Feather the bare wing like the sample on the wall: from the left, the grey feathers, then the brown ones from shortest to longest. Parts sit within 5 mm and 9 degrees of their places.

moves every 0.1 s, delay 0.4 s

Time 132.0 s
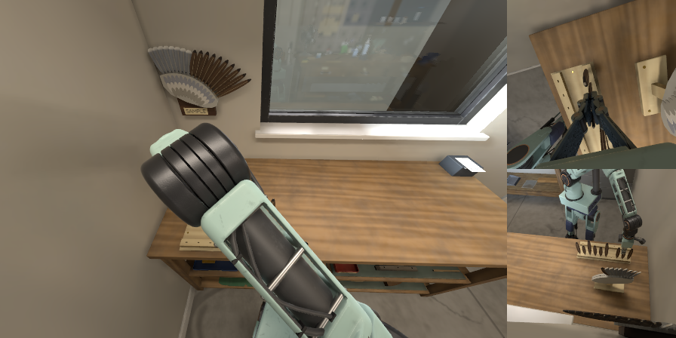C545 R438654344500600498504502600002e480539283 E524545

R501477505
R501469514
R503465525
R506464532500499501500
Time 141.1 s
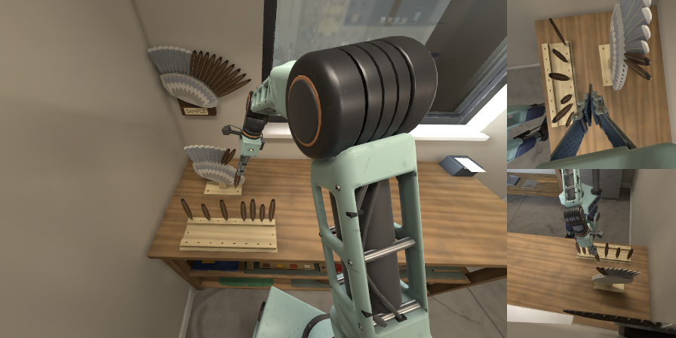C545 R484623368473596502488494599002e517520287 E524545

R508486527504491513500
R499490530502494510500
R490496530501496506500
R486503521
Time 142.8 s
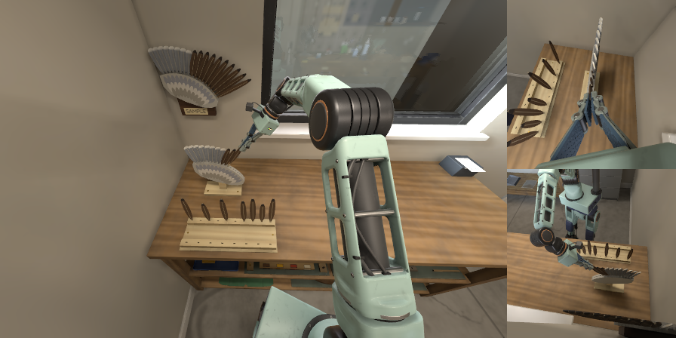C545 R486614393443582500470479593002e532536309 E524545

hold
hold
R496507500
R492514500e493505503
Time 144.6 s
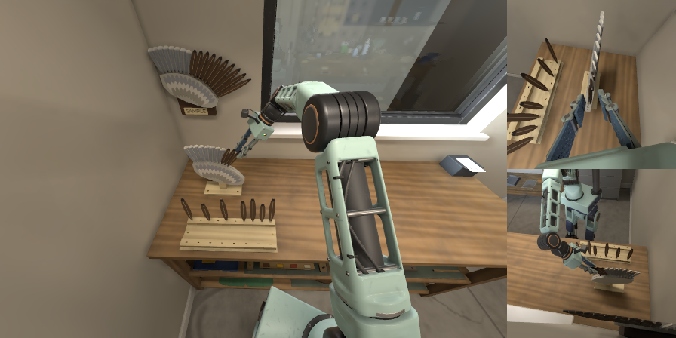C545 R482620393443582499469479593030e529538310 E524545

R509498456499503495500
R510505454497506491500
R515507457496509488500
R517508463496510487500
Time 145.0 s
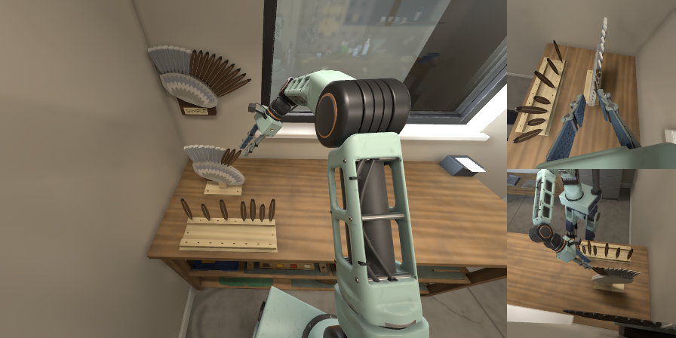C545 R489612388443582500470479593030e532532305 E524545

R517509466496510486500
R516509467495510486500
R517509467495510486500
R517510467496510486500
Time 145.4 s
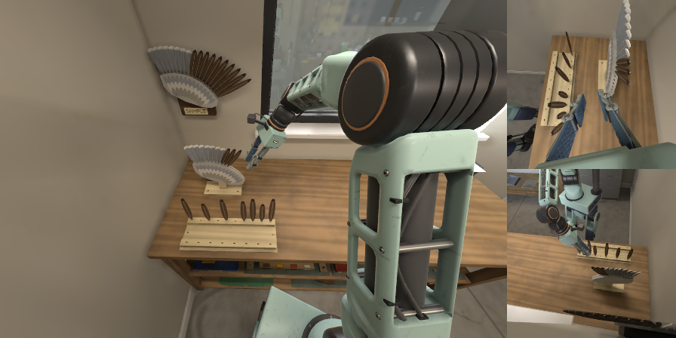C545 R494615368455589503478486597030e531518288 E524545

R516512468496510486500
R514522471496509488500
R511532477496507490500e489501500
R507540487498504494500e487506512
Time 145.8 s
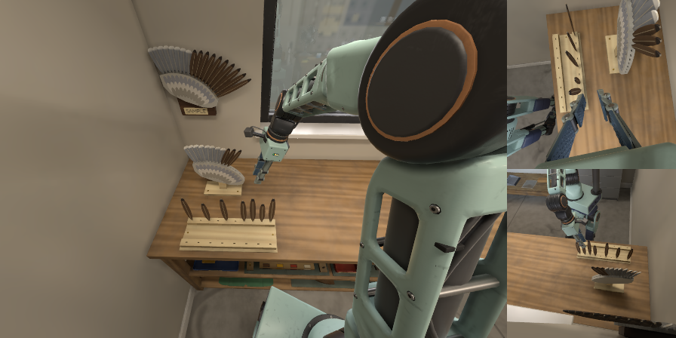C545 R501619354474597503492495600030e528511276 E524545

R502543497
R501541500
R500533500
R499525499500500500500
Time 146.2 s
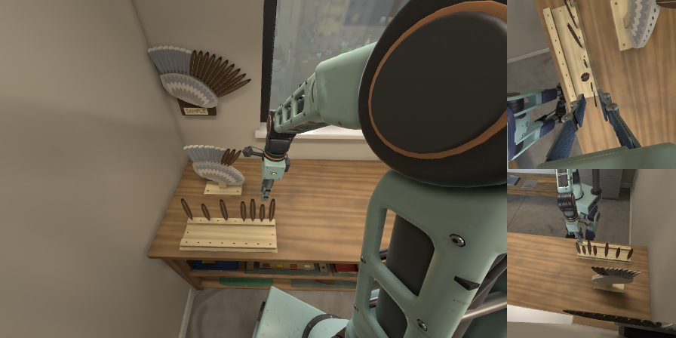C545 R507630342490600500504501600030e525510271 E524545

R500518500
R501509500
R500503500
hold
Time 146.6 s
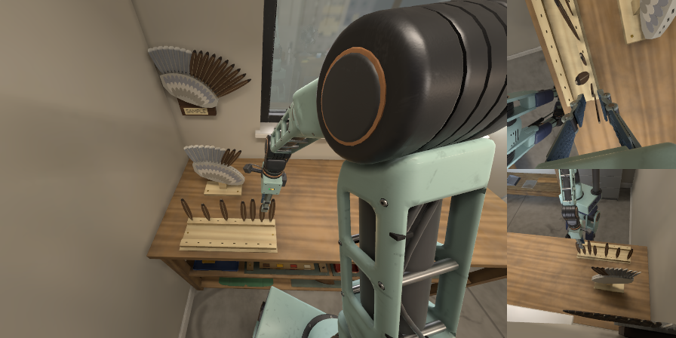C545 R507646342491600499504501600030e522514279 E524545

hold
R499500500500500500488
R499500500500500500470
hold
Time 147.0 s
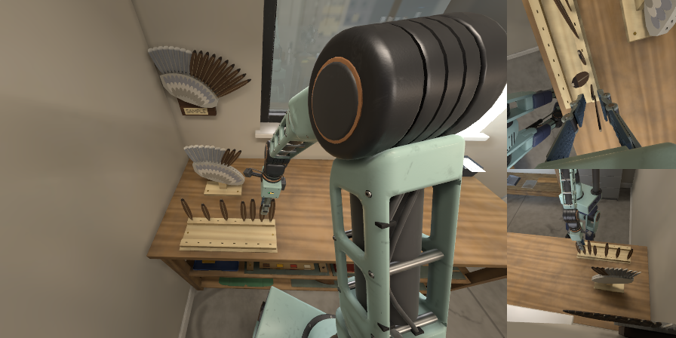C545 R507650342491600499504501600030e521516283 E524545

hold
hold
R500499500
R500491500
R500482502
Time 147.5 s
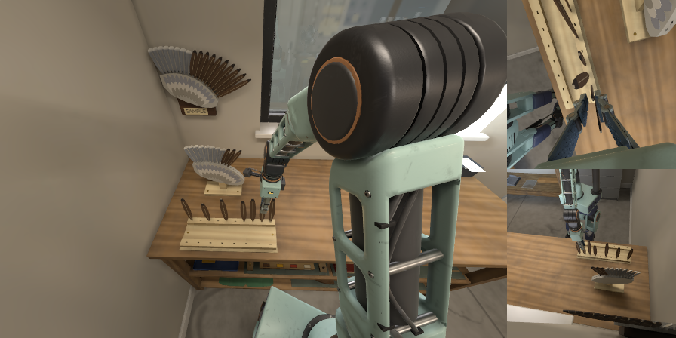C545 R507650342491600499504501600011e521516283 E524545

R501473509
R501467519
R500465529500499502500
R499467535500497504500
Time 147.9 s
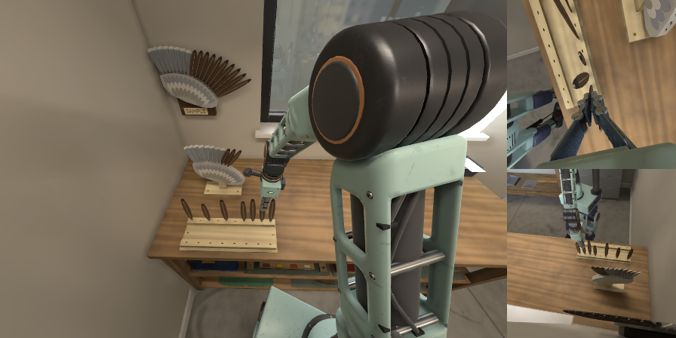C545 R507648342491600499504501600002e521515281 E524545

R497473536502495508500e506505512
R496478534503492513500e510506514
R495483530504491515500
R495486527504491515500
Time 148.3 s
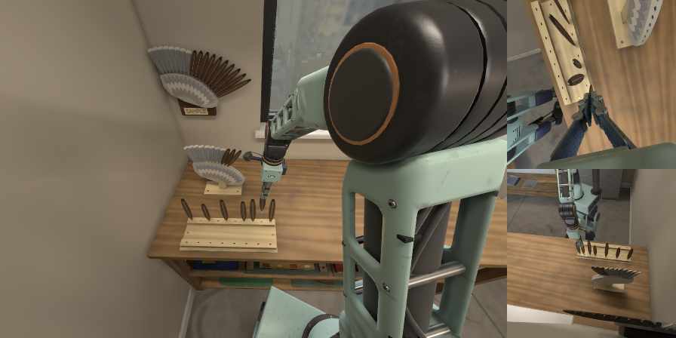C545 R507635350490600500504501600002e523514279 E524545

R494487525504491515500
R494488524505490516500
R494488524504491516500
R494488525504491515500
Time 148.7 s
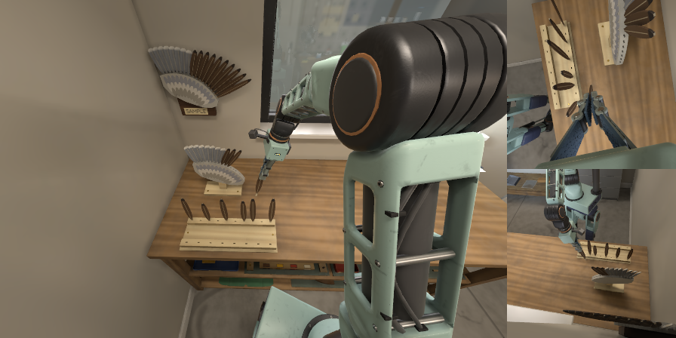C545 R505624364474597501493497600002e527516285 E524545

R493488526504491514500
R491489527504492514500
R486492529503494511500
R482496529502496508500
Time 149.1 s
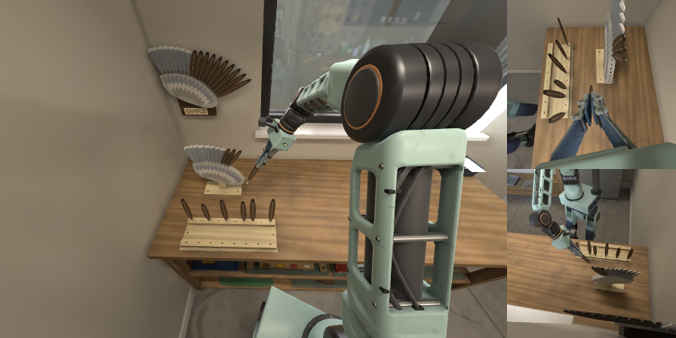C545 R503619375453588502481488597002e535521293 E524545

R482501521
R487505511
R494504503
hold
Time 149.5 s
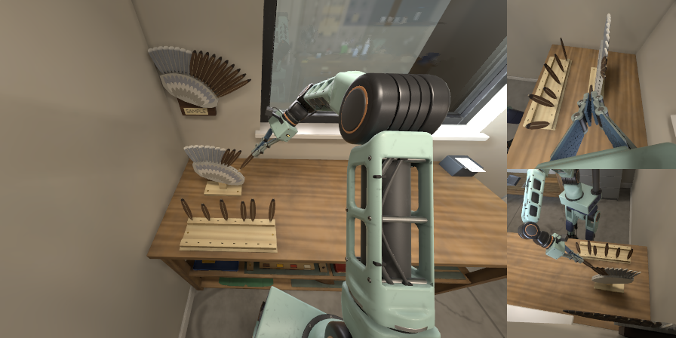C545 R498614387437577499472478594002e541531304 E524545

hold
R499501500
R497502500
R496504500
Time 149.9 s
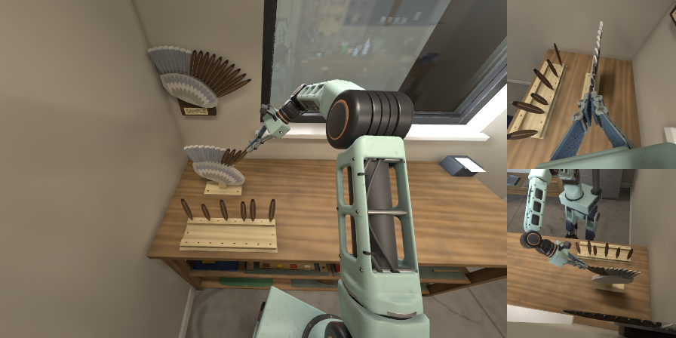C545 R493615393434575499471477593002e540537310 E524545

R497504500
R497505500
R497505500
hold
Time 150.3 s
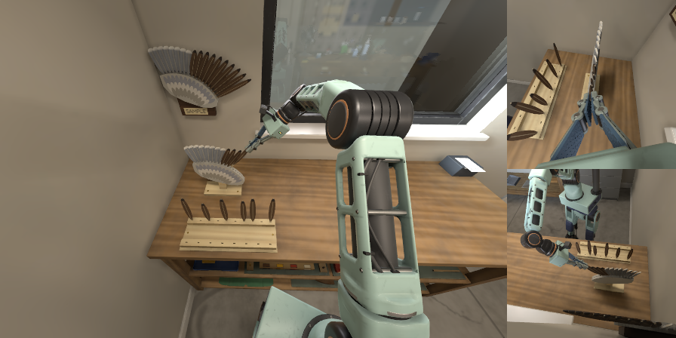C545 R492615393434575499472476593002e540537310 E524545

hold
R500500500
hold
R499501501
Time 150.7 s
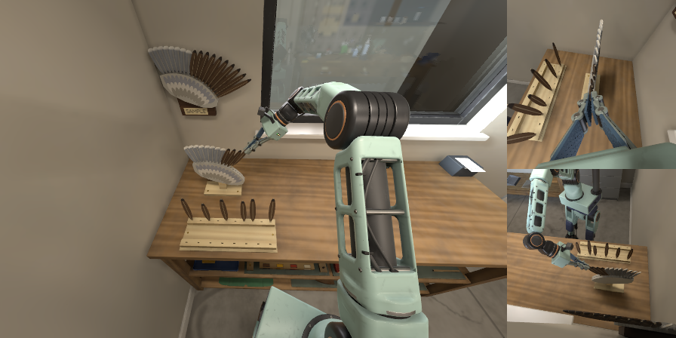C545 R491617393434575499472477593002e539538310 E524545

R495507501
R491512500
R491511500
R495506500501500500524
hold
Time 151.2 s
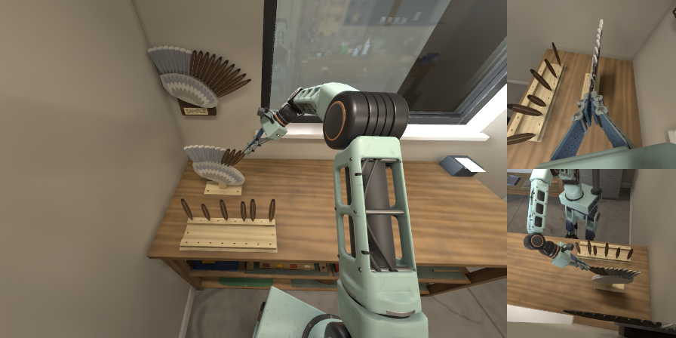C545 R491618393434575499472477593002e539538310 E524545

hold
hold
hold
hold
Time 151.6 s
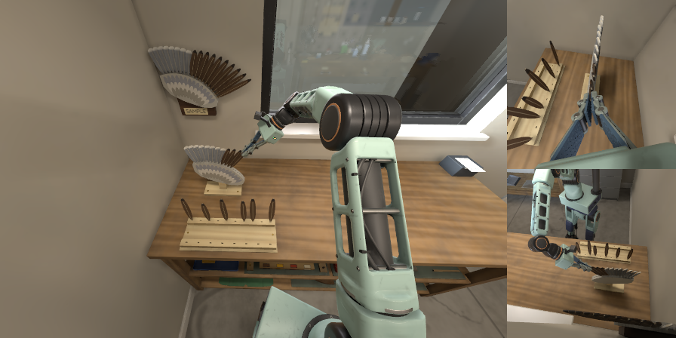C545 R488621393434575499472476593002e538539311 E524545

hold
hold
hold
hold
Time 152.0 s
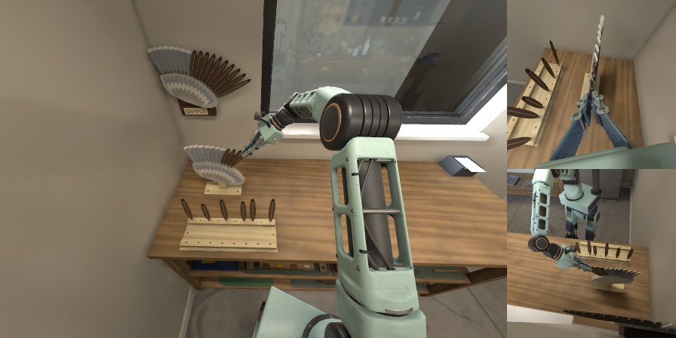C545 R488622393434575499472476593010e538539311 E524545

R506493501
R513487499e502496497
R519482489e505486489
R517482477e506476480
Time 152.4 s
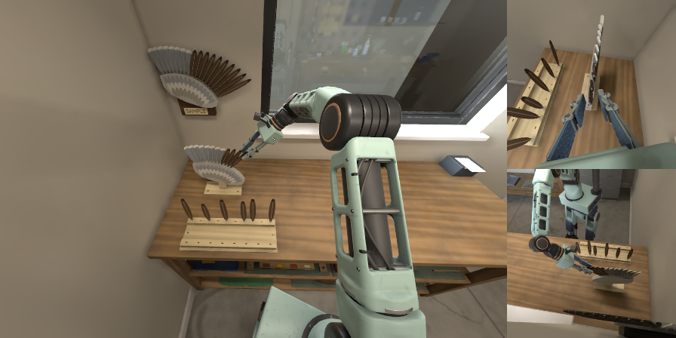C545 R488622393434575499472476593030e538539311 E524545

R504488464499501498500
R487498456498503494500
R471505458497506489500
R464506464496508486500
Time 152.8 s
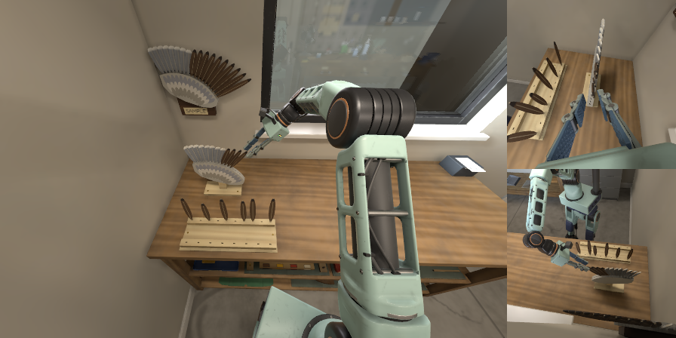C545 R493616390434575499472476593030e539536308 E524545

R461506468495509485500
R460507470495510484500
R460506471496510484500
R459506471496509485500
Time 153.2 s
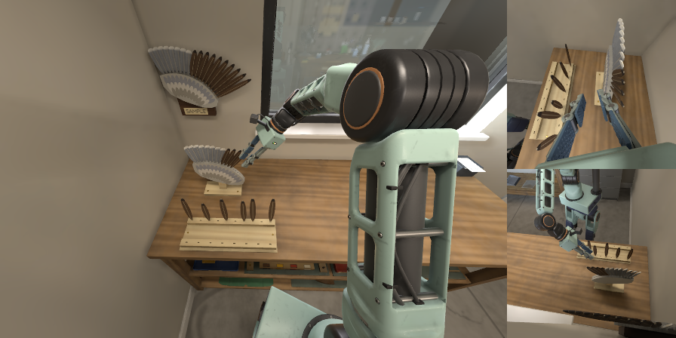C545 R486616373442582502476481595030e535522294 E524545

R459506471496509485500e464501485
R459508471496510485500
R460513470496510485500
R466521474497509487500
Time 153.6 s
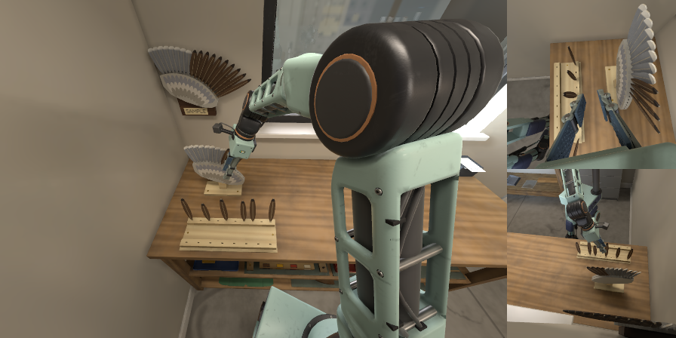C545 R469618360463593503487492599030e522516284 E524545

R478533484498506491500
R489543493
R497543498499501500500
R500536499
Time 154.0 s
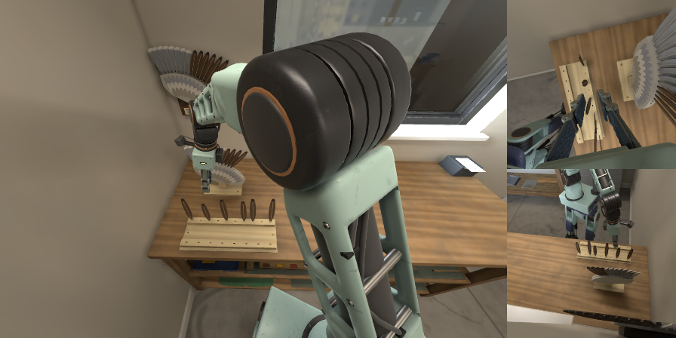C545 R452623347485599500501500600030e506518279 E524545

R500528500
R500520500
R500511500
hold
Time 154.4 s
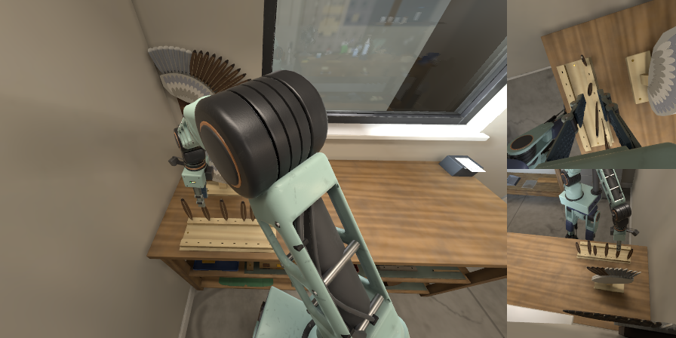C545 R447640344491600499505501600030e497525282 E524545

hold
hold
R500500500500500500470
hold
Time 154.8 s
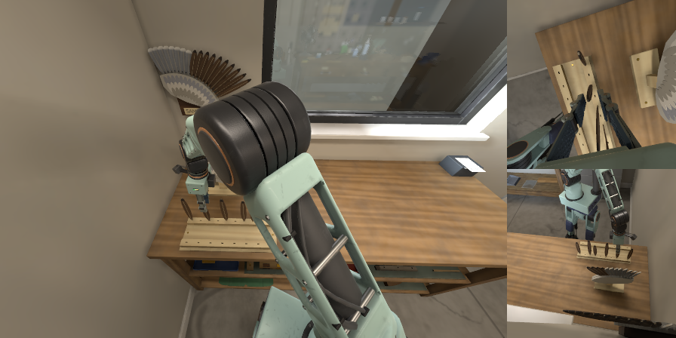C545 R447648344491600499505501600030e495528285 E524545

hold
hold
hold
hold
hold
